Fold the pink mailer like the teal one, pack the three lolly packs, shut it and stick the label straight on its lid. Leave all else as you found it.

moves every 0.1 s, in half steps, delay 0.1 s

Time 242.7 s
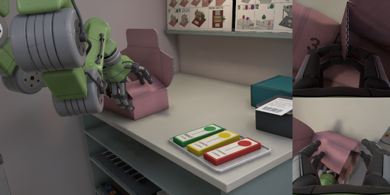C517 R486580515536587533443549434104t518440647i518560647m482561647r482443647e461548422 L469601562525594525587490451000t519509631i518495632m482497627r482508627e405550487

R513496509m500499500r500498500
Rr500498500
R502500501m500497500
hold
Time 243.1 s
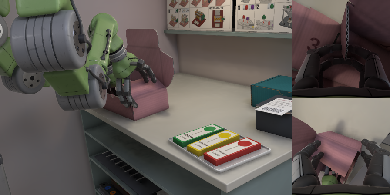C517 R488579516534589531442546432104t518440647i518560647m482562646r482440647e461547424 L469601562525594525587490451000t519509631i518495632m482497627r482508627e405550487

Rm500496500
hold
Rm500496500
R501502503498498503500
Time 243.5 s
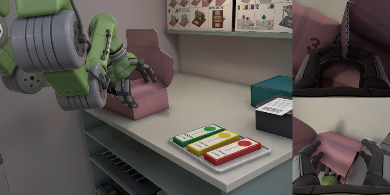C517 R488579516534589531442546432104t518440647i518560647m482561646r482440647e461547424 L469601562525594525587490451000t519509631i518495632m482497627r482508627e405550487

R502506508489496512500
R501510516481492521500
R499512523481492521500m500497501
R495512525484494516500
